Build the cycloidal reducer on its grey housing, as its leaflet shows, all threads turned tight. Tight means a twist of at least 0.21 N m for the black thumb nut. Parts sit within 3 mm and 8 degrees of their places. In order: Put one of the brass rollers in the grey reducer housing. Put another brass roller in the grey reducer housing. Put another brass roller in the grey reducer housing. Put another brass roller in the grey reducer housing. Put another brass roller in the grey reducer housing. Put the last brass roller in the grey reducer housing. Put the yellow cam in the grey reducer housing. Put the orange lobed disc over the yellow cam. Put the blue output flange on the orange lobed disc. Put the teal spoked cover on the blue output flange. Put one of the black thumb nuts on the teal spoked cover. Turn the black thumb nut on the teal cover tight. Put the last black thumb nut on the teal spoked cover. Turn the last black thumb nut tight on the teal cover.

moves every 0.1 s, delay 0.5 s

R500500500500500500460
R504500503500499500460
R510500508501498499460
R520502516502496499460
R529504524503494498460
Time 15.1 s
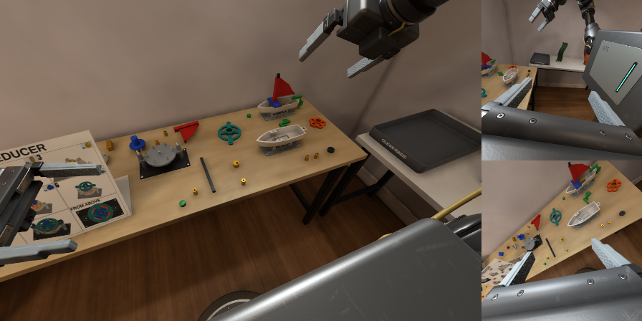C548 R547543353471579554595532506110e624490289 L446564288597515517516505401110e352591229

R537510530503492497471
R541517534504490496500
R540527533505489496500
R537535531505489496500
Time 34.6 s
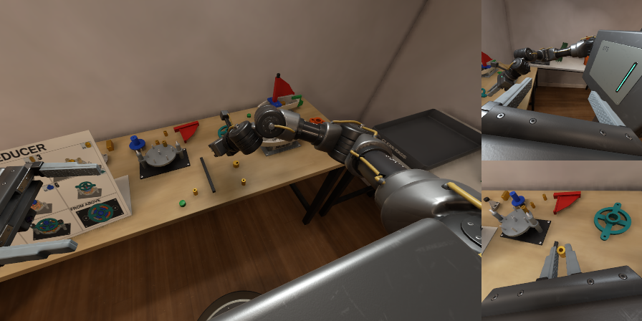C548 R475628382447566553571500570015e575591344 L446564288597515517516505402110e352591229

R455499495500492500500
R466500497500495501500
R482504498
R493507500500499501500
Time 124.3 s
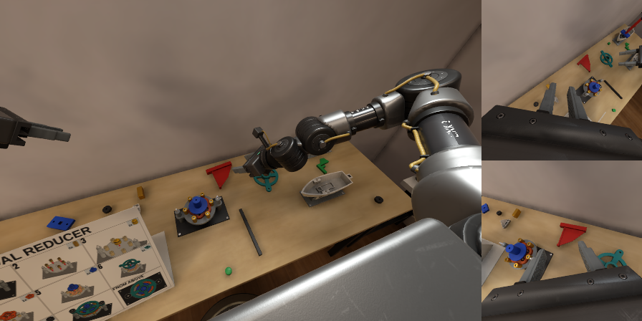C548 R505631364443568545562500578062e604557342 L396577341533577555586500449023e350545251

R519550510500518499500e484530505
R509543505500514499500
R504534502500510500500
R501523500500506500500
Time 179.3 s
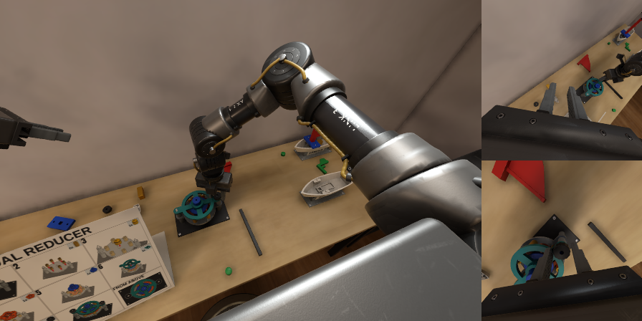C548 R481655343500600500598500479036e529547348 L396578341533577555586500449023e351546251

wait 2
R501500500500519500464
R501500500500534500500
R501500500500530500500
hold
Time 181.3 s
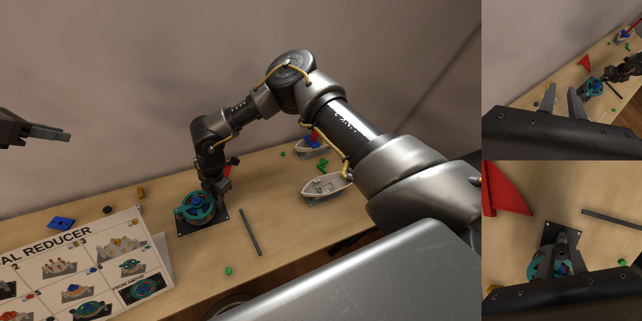C549 R482655343500600500570500428028e532551349 L396578341533577555586500449023e351545251

R501500500500500500510
R501500500500500500508
hold
hold
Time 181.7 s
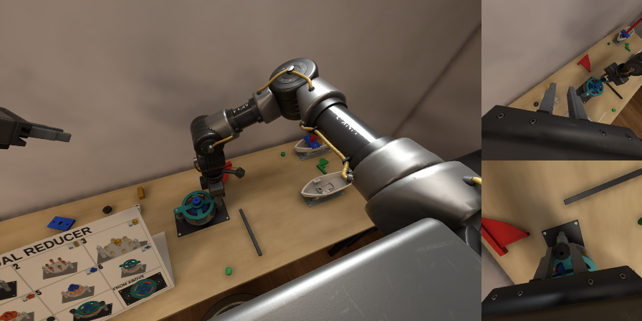C548 R481655343500600500524500403029e533554349 L396578341533577555586500449023e350546251

hold
hold
R499492499 L492500501499501501525e500493498
R500484500 L482502503499503503500e500487496
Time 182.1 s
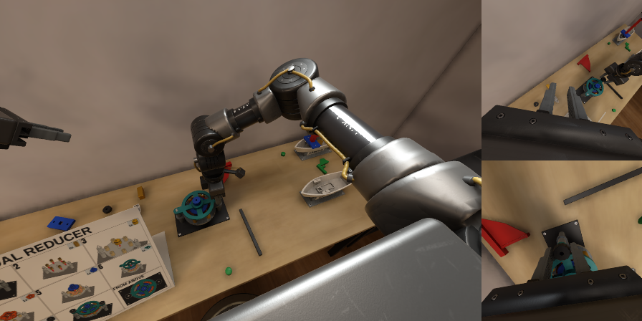C548 R482655343500600500523500403037e534554349 L396578341533577555586500449023e351546251

R501476503503500503500 L470506505497505506500e501481497
R505473508506499505500 L461514506496507509500e504483504
R514480521511499508500 L459526507495510511500e506487510
R525489534513498510500 L460540507494512513500e507493514
R532498542515499512500 L467551505493513513500
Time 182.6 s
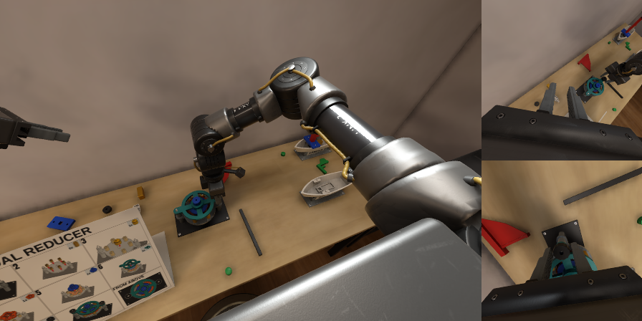C548 R481654343500600500523500403037e534554349 L395578342532577554586500449025e350545251

R533498544515499512500 L476556503492513513500
R533498543515500512500 L485560500492513513500
R533498543515500511500e561508499 L491562499492513512500
R533498542516501511500 L495563497492513512500
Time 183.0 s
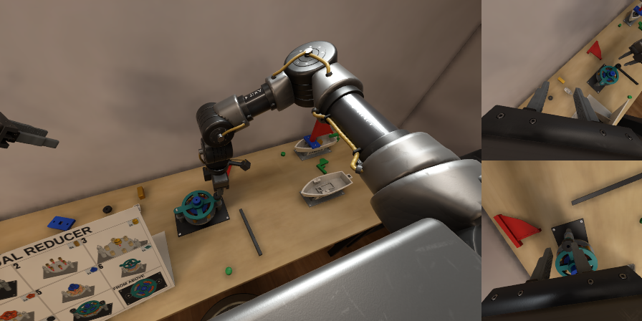C548 R485645348492599511524512404037e540547351 L380585345529584547579507439048e352539252

R532497541516501511500 L497562498492514511500
R530498538514502510500 L498562497491514510500
R525498533511502508500 L499562497491514510500
R518498524508501506500 L499562497491514509500
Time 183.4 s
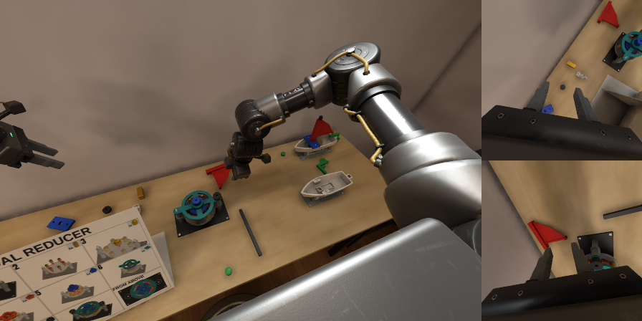C549 R497644364477593529521534409037e562548353 L371607345521592534565513425048e355541259

R512498516506501504500e519504493 L498561497491515509500
R506499508e510501497 L498559497491514508500
L498555497491513507500
L499545498493510505500
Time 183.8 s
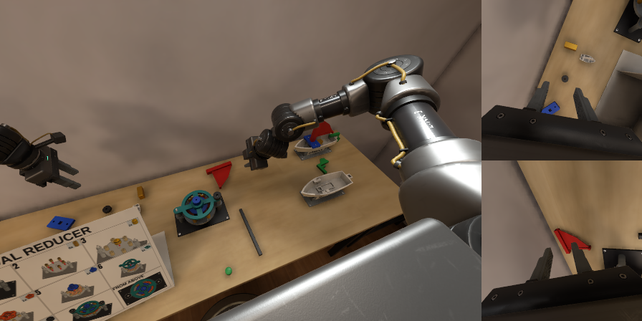C548 R509643379467582547514554417037e585553350 L370630345513597520548511413048e360549269

L500534499495507504500
R500500499 L500522499497504502500
L500515499
L499509499
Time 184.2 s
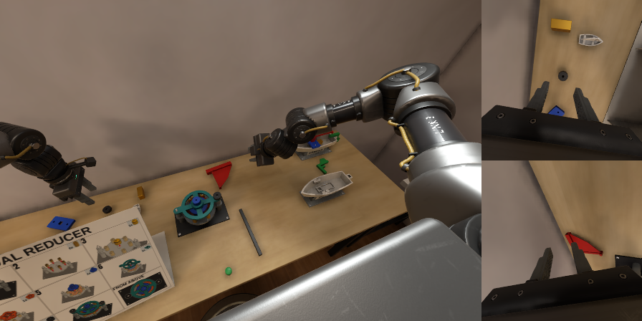C548 R514643385464577553511560421037e594556347 L370654344504600506530505405048e370560281

L500505500
hold
hold
hold
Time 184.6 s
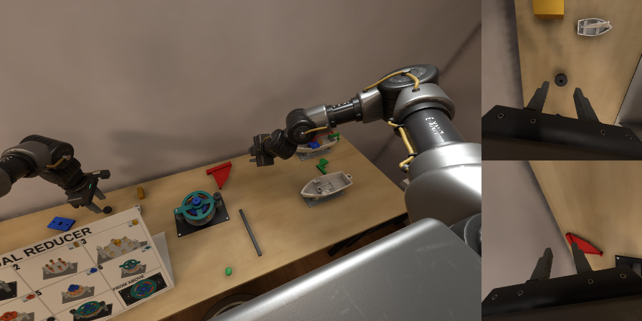C549 R514644385464577553511560421037e594556347 L369667343500600499521499402048e381569289

L500505500500499500500
L500510501501498500500
L500516501500496500500
L500517502500496500500
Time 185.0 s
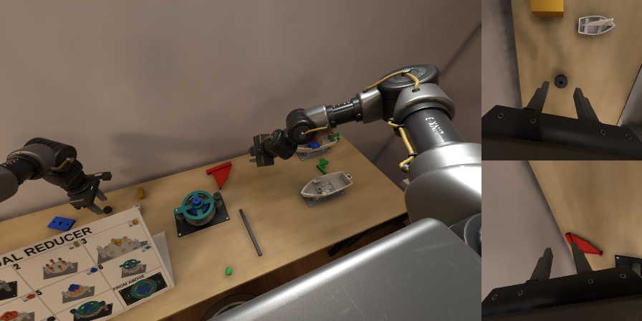C548 R514644385464577553511560421037e594556347 L369669343500600500521500402048e382571290

L501518501500497500500
L500515500
L500512500
L499508500
hold
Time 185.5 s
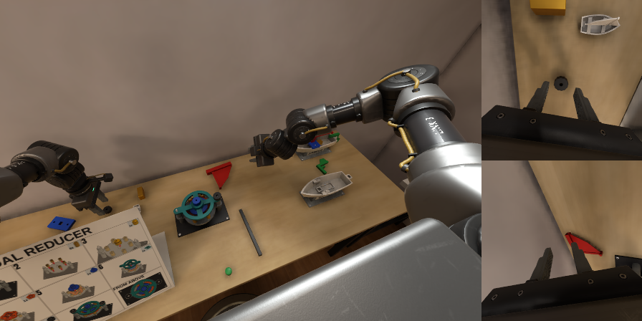C548 R514644385464577553511560421037e594556347 L369672343500600500524500403048e384573290

hold
hold
L500500500
hold
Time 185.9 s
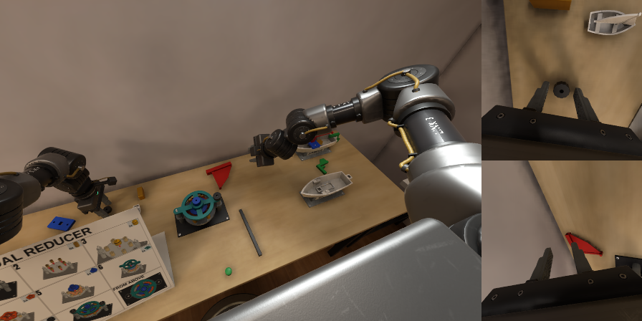C548 R514644385464577553511560421037e594556347 L369678344501600500526500404048e388579292

hold
L500500500500500500460
L500500500500500500460
L500500500500500500460
hold
L500500499500500500467
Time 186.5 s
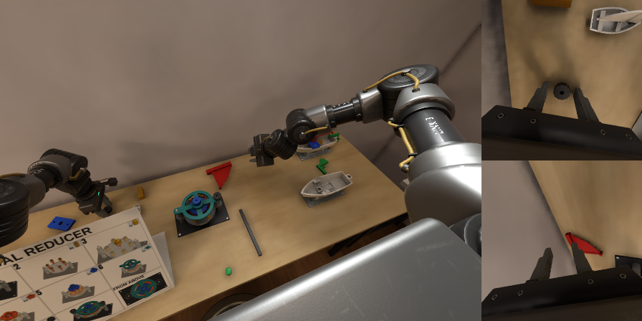C548 R514644385464577553511560421037e594556347 L369679344500600500526500403048e390580292

hold
hold
hold
hold
hold
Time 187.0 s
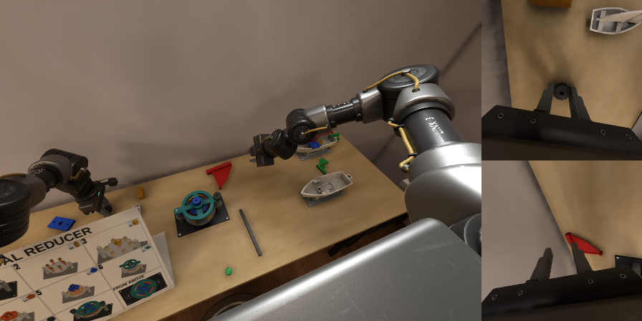C548 R514644385464577553511560421037e594556347 L369679344500600500526500403028e390580292

L500492500
L501483500500499500500
L503471500500494500500
L506464499500488500500
L512460498500483500500
L518460496500480500500
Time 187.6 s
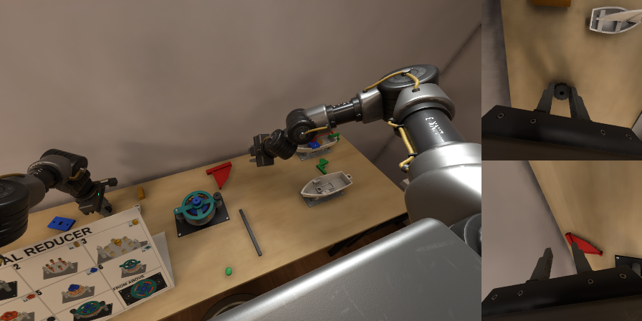C548 R514644385464577553511560421037e594556347 L369679343500600500526500403028e389580292

L526463495500480500500
L532468495500480500500
L538475495499480499500e496480499
L541480494499480499500e500480502
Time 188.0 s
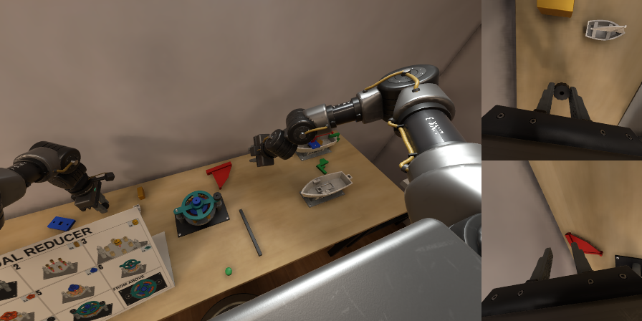C548 R514644385464577553511560421037e594556347 L370670344500600500533500406028e383572289

L544486493499480499500e503484504
L545490492500480500500e505488506
L545495492500479500500e509490509
R500499500 L545496493500479499500e511490512
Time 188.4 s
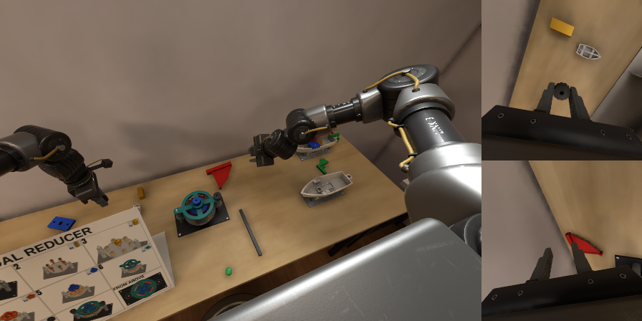C548 R514644385464577553511560421037e595556347 L381654342499600501559501419028e375562285

L546499493499479499500e515496512
L545499493499480499500e515500513
L546499493500480500500e517500514
L546500493500480500500e520499515
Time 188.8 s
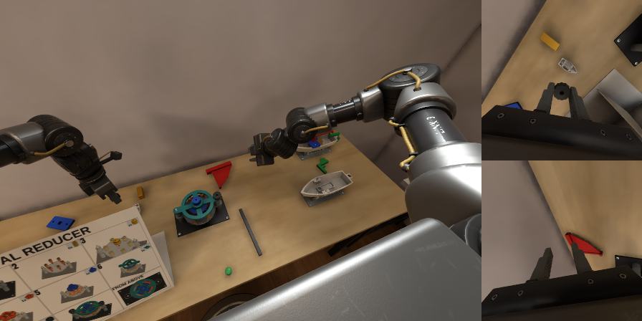C549 R514643385464577553511560420037e594556347 L395649339500600500576501435028e375556286

L546500492500480500500e521501514
L545500493500480499500e522503516
Re500500500 L545501493500480500500e525500515
Re500501500 L543500493500481500500e527498516
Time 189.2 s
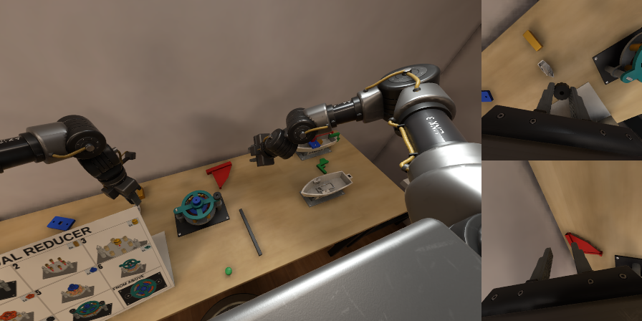C548 R514643385464577553511560421037e595556347 L412648336500600500591500458028e381554291

L538499494500484500500e524499513
L530500495499486499500
L517500498499478499500e512499506
L506503499500470500500e507497504
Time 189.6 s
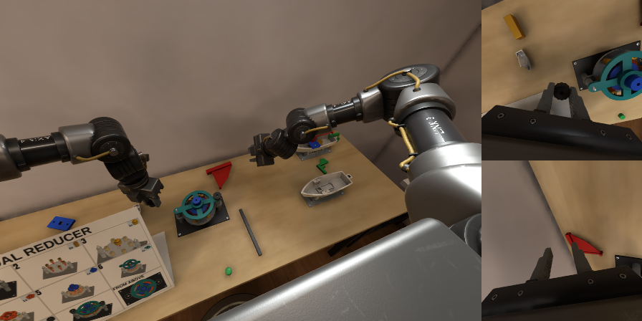C548 R514643385464577553511560421037e594556347 L430648333500600500599500484028e388555296

L500505500500476500500
L500509499500489500500
L500506500
hold
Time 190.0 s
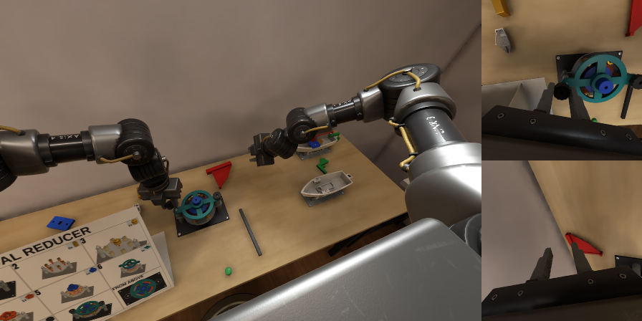C549 R514643385464577553511560421037e594556347 L444648331500600500600500506028e397555301

hold
hold
L499504500498500499500
L499507501497500498500
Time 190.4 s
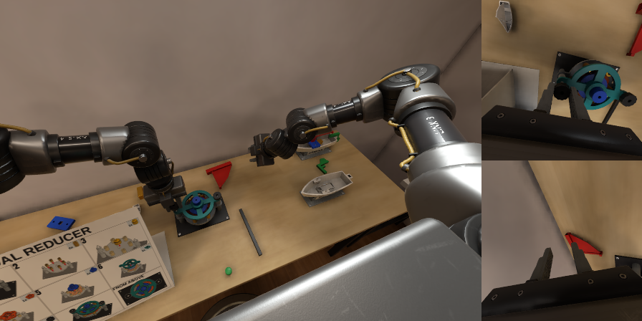C548 R514643385464577553511560421037e595556347 L446650330500600500594500534028e400555302

L499508501
L500506500
L500504500
L500504500
L500503500
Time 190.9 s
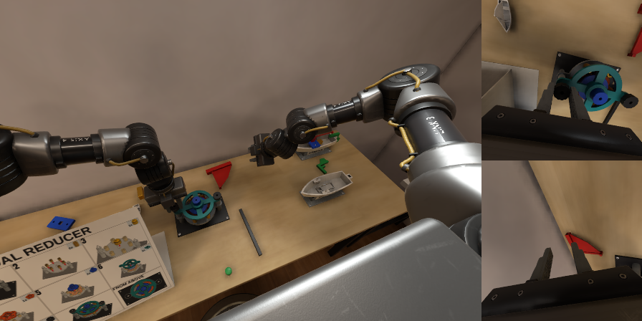C548 R514643385464577553511560421037e594556347 L446651330500600499594500534028e400556302

L499504500
hold
hold
L499504500500522500500
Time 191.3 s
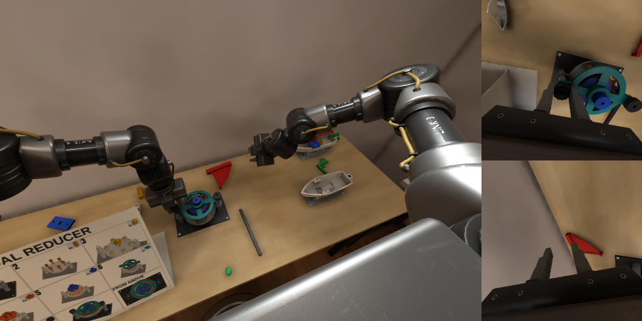C548 R514643385464577553511560421037e594556347 L446654330502600497594499534029e400558302

L499504500501544499500
L499503500501559499500
L499503500502561499500
L498503500502561498500e504484502
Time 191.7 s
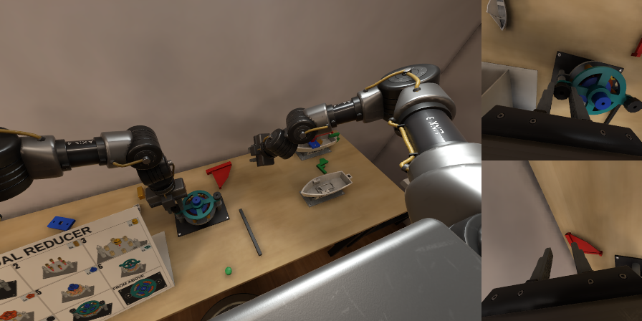C548 R514643385464577553511560421037e594556347 L446654331502600497594499534028e400558302

L498503500502562498500
L498502500501561499500
L498502500501561500500
L498502500501561500500
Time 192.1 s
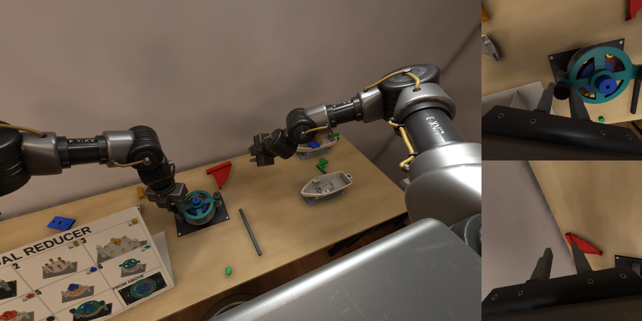C548 R514643385464577553511560421037e594556347 L446654331501600497598499480028e401555303

L498502500501561499500
L498501501501562500500e504493501
L499501501501561500500
L499501501502561500500
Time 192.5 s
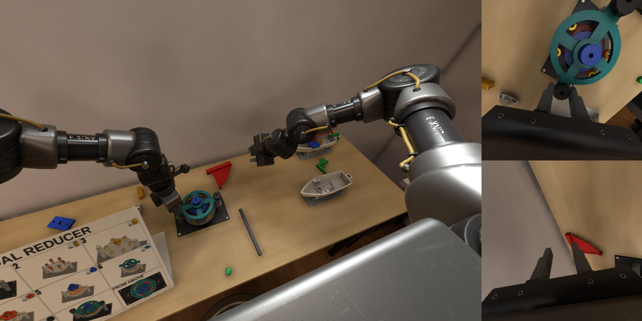C548 R514643385464577553511560421037e594556347 L446654331501600499554498416028e404549304

L499501501502558500500
L499501501501539500500
L499500501501518500500
L499500501501504500500
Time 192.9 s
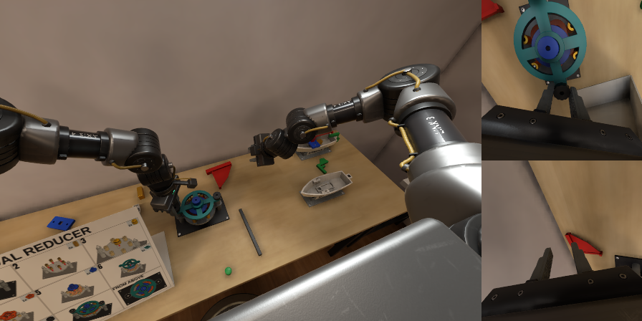C548 R514643385464577553511560421037e594556347 L446654331500600499477499403028e406545304

hold
hold
L499500501500477500510
L499500500500454500508
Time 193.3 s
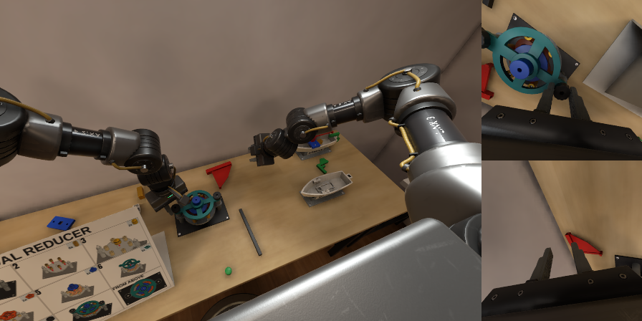C548 R514643385464577553511560421037e594556347 L446654331500600500424500435028e409542305

L499500500500440500500
L500501500500438500500
L500500500500438500500
L501500499500438501500
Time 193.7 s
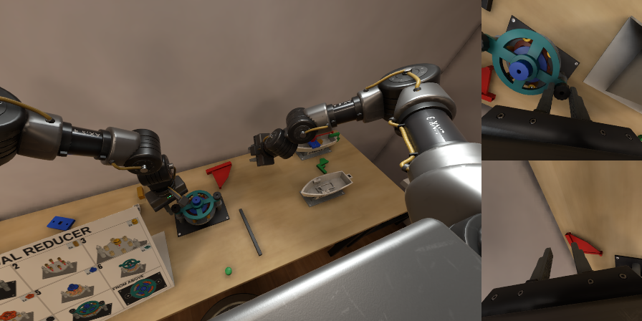C548 R514643385464577553511560421037e594556347 L446654331500600500424500435028e410541305

L501500499500438501500
L501501500500438500500e494512499
L500501500500438500500
L500500500500439500500
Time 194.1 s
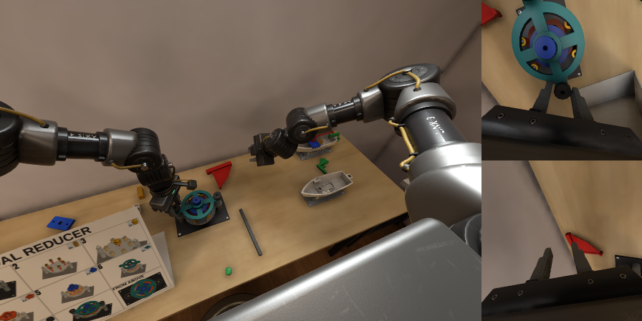C548 R514643385464577553511560421037e595556347 L446654331500600500490500401036e406546304

L500500499500438500500
L500499500500438500500
L500500500500438500500
L500500500500438500500
